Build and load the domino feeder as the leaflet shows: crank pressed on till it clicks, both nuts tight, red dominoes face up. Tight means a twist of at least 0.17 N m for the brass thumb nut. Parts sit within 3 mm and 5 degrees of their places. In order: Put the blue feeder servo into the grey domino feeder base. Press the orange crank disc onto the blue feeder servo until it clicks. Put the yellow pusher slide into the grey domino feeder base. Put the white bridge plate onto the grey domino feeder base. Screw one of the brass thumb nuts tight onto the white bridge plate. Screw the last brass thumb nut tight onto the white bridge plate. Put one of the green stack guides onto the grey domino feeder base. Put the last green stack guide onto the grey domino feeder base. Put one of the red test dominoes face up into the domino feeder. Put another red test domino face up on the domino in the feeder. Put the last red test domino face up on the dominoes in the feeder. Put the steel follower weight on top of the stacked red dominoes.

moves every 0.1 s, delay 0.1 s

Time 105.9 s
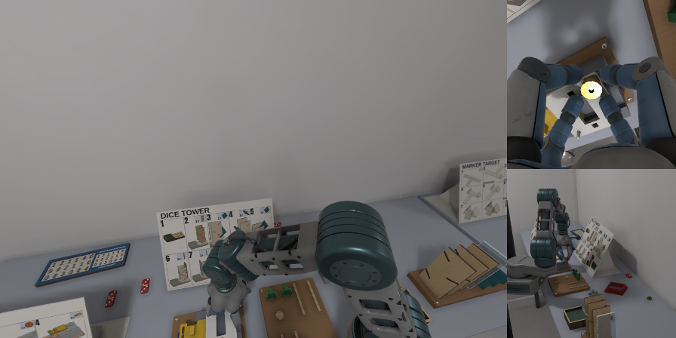C536 R482673309500600500553500415036t500473658i528500657m500527658r472500658e537564292

R500500500
R500499500500499500500
hold
R500500500
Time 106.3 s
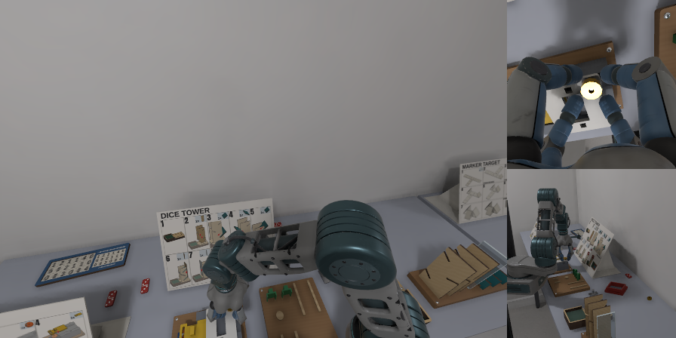C536 R482673309500600500567500426036t500473658i528500657m500527658r472500658e537564292

Rt500506500i494500500m500493500r507500500
Rt500503499i498500499m500497499r503500499
R500500500500501500500t500505498i493500498m500492497r508500497
R500500500500502500500t500505500i495500500m500494500r506500500
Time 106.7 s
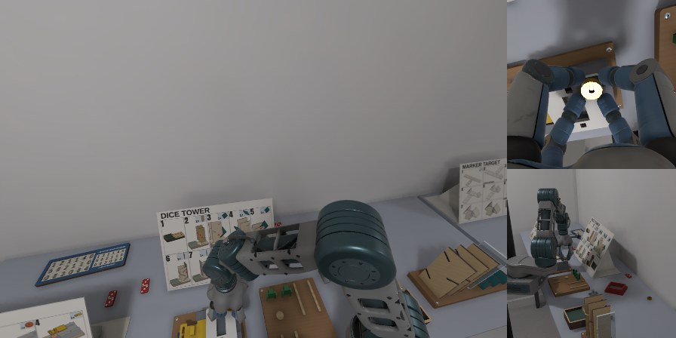C536 R482673309500600500567500425028t500477657i524500657m500523657r476500657e537564292

R500500500500504500500t500503501i497500501m500496501r504500501
R500500500500512500500t500500501i498500501m500503501r497500501
R501501500500524500500t500501499i497500499m500496498r503500498
R501501500500538500500t500505497i492500496m500490495r509500495
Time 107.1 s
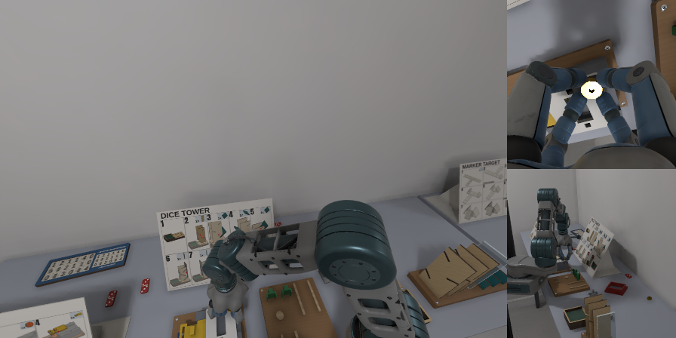C536 R482673309500600500556500417025t500479658i521500658m500522658r478500658e537564292

R500500500500550500500t500508495i488500493m500485492r514500493
R500500500500556500500t500507496i489500494m500487493
R500499501500557500500m500488494e502504498
R500499501500556500500r512500495
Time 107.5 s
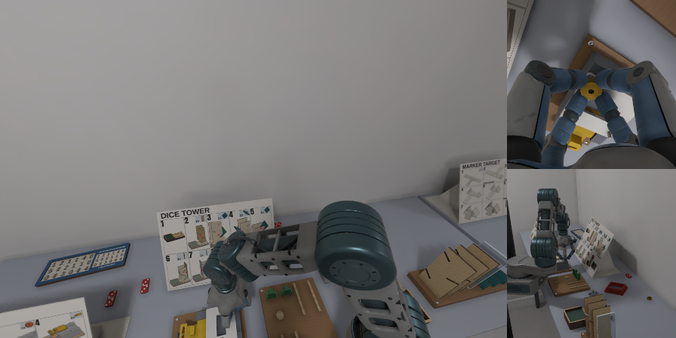C536 R483674309500600500485500401020t500480656i519500656m500519656r480500656e537564292

R500499501500556500500
R500499501500557500500
R500499501500557500500
R500499501500557500500
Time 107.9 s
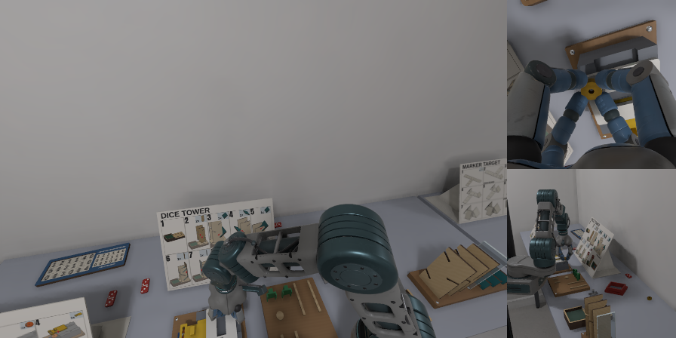C536 R482674309500600500416500445020t500480656i519500656m500520656r480500657e537565291

R500499501500556500500
R500499501500556500500e502504498
R500499501500557501500
R501499501500557501500
